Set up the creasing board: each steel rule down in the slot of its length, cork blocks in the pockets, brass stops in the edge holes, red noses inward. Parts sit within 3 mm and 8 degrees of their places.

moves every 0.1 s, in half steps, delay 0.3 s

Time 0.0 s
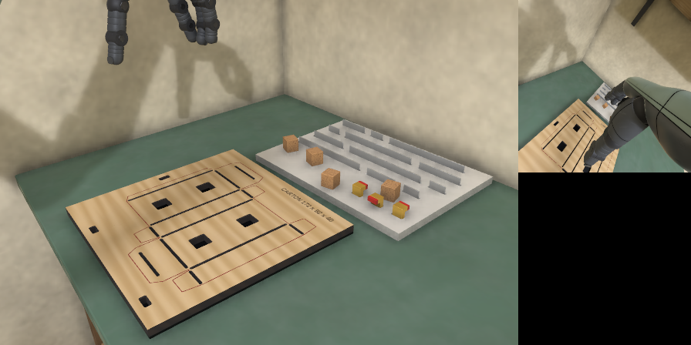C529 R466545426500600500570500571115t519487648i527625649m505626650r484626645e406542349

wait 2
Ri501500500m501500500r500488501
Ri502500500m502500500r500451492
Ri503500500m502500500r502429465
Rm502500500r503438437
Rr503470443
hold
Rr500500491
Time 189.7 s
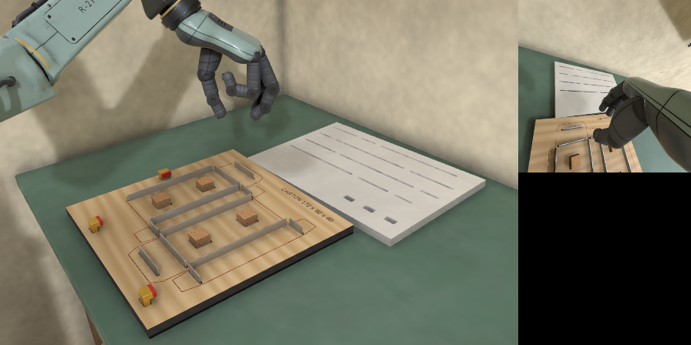C529 R492576441500600499600500499040t519526648i530585650m508585650r487549580e419543365

hold
hold
hold
hold
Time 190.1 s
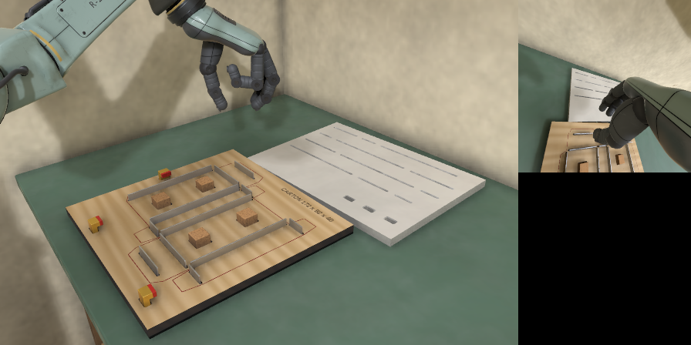C529 R492576448500600499599500510040t519526648i530585650m508585650r487549580e421541369

hold
hold
hold
hold
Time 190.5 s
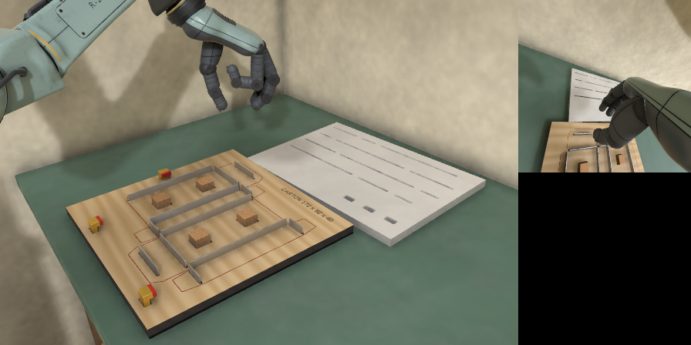C529 R492576448500600499599500510040t519526648i530585650m508585650r487549580e421541369

hold
hold
hold
hold
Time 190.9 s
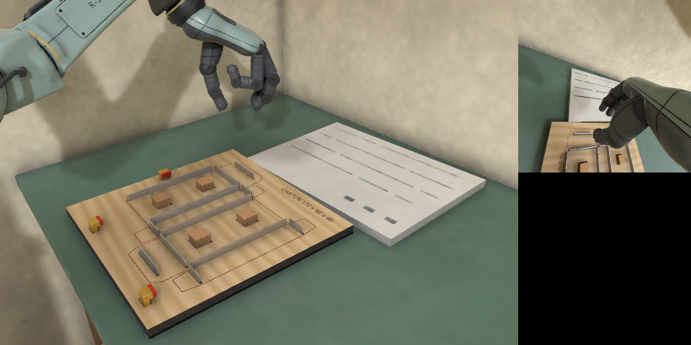C529 R492576448500600499599500510040t519526648i530585650m508585650r487549580e421541369

hold
hold
hold
hold
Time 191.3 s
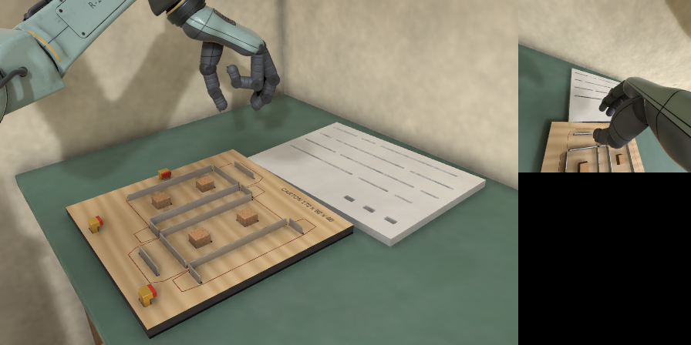C529 R492576448500600499599500510040t519526648i530585650m508585650r487549580e421541369

done
